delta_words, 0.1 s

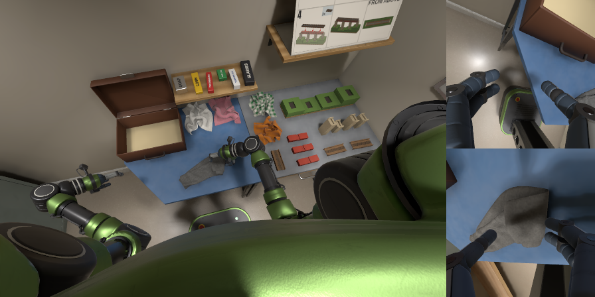R -18 865 321, -36 93 1, 93 36 -3, 69, tips 0 -44 146, 12 42 147, -12 42 146. L -498 817 218, 15 91 39, 87 -31 38, 60, tips 0 39 145, 12 -38 147, -12 -38 146. Base. Camera 939, 0 91 41, 100 0 0

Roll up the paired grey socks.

R right 5 away 1 tipleft 1 open 1t500500500i500501500m500501500 L right 0 open 1t500500500i500500500m500500500 B500500500
